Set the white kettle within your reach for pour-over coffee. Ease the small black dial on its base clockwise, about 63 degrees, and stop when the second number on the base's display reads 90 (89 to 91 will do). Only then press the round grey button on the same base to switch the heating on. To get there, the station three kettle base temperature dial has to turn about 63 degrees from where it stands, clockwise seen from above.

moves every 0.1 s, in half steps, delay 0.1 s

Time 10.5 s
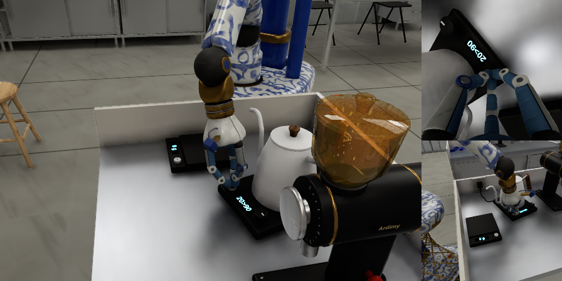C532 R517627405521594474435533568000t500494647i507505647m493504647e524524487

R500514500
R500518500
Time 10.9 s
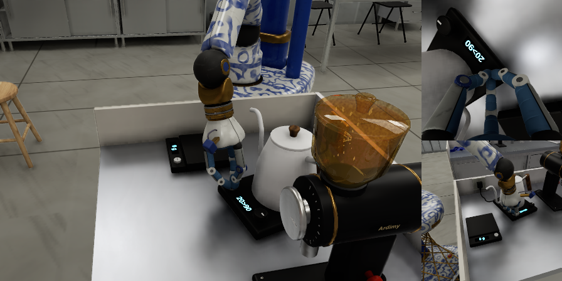C532 R517628405520594474435533568000t500493648i506502646m493502646e524525487

Rt500506497i496499498
Ri496500498m505500498
R503514498t500505497
R502502499i496500499m504500499
R500486500m504500499
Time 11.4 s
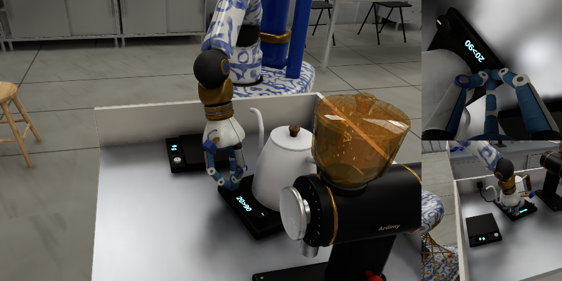C532 R517628405520594474435533568000t500493647i507503645m493502645e524525487

R498464501498500501500t500496499i503503500m497504500
R494448502498500504500t500481501i515509501m486509501
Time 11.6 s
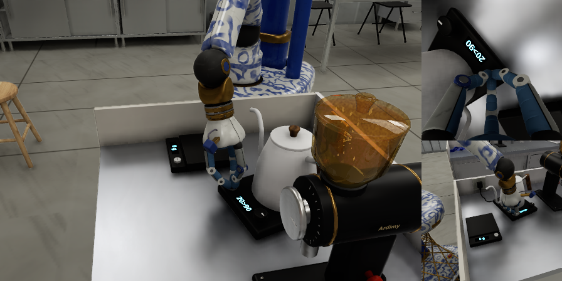C532 R517627405520594474435533568000t500493647i507504646m493504646e524524487

R491444504499500506500t500477500i522513501m478513501
R486446505499502506500t500477500i520512501m480512501
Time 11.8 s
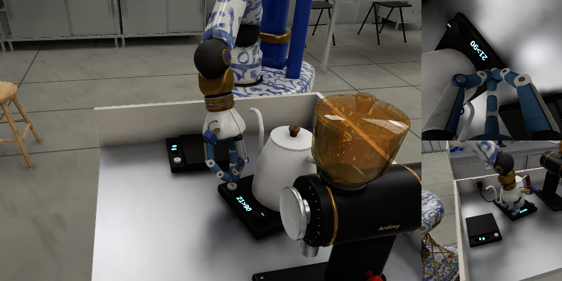C532 R516622405519594473434532568008t500488646i510506646m490507646e525522490

R484446505498502507500m488507500
R482448506498502507500
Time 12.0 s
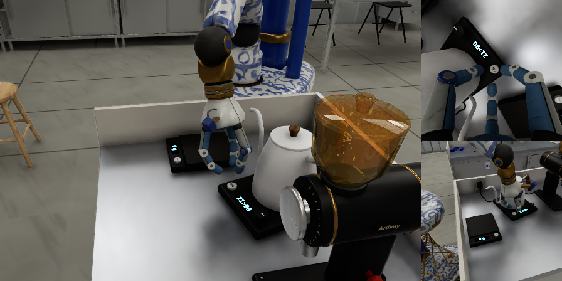C532 R515616405517595473434531568041t500472647i525515647m475515647e526520492

R480452507498500507500i502501499
R478452507498500507500
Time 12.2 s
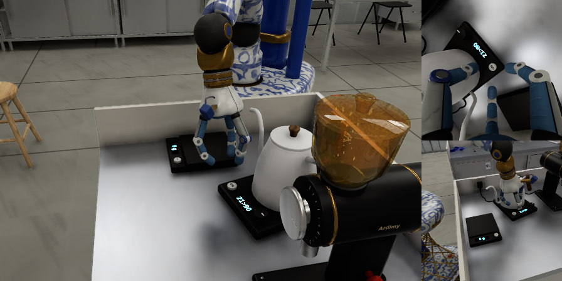C532 R513610406514595472433530568052t500466646i529518647m471518647e527517495

R478458507499502506500t500501500i500499500m500499500
R480466507499502506500
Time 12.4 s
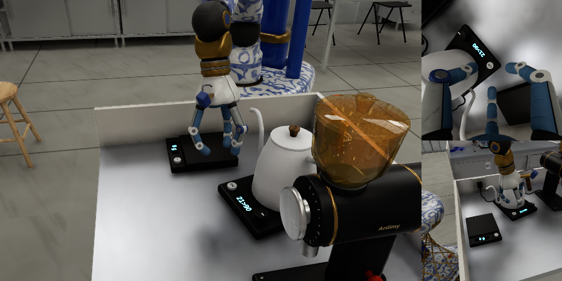C532 R510605407512595471433529568053t500465646i530518647m471518647e527515497

R486476505
R492486503500500503500
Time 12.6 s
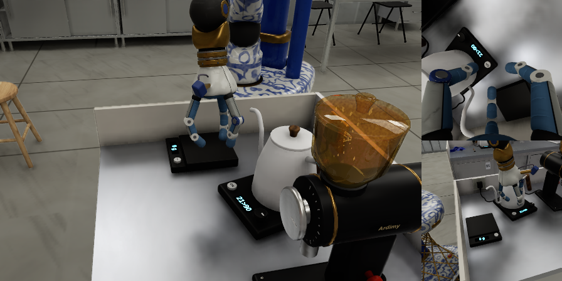C532 R508601407510595470433528568053t500466646i530518647m470517647e527514499

R496494501
hold
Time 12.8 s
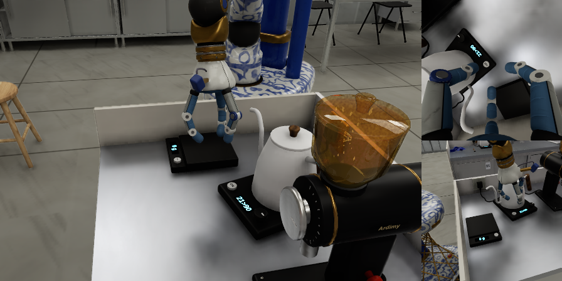C532 R507599408509595470432528568052t500466646i530517647m471517647e527513500

hold
hold
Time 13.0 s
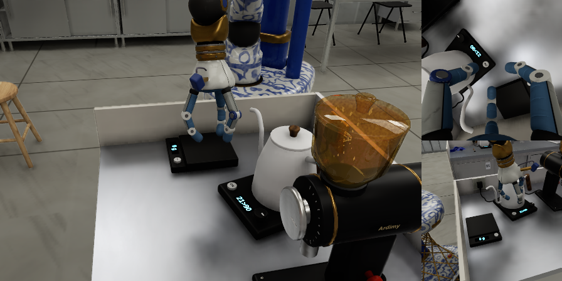C532 R507599408509595470432528568052t500466646i530517647m471517647e527513500

hold
hold
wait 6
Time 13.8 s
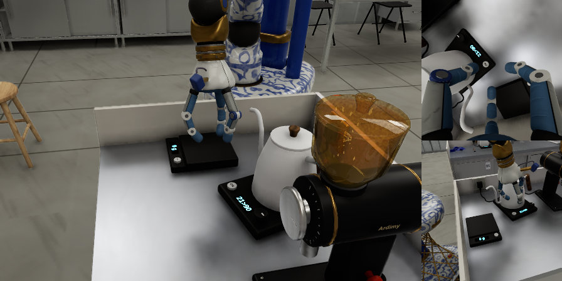C532 R507599408509595470432528568052t500466646i530517647m471517647e527513500

hold
hold
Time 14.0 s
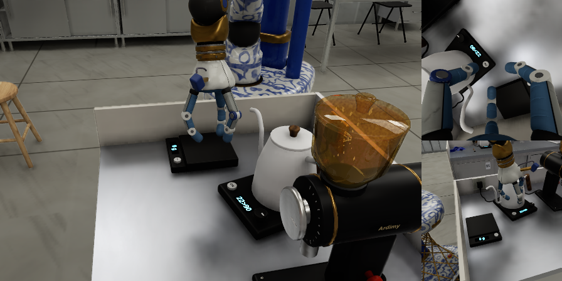C532 R507599408509595470432528568052t500466646i530517647m471517647e527513500

hold
hold
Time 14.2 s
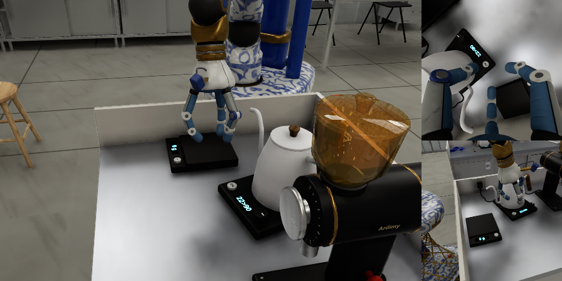C532 R507599408509595470432528568052t500466646i530517647m471517647e527513500

done
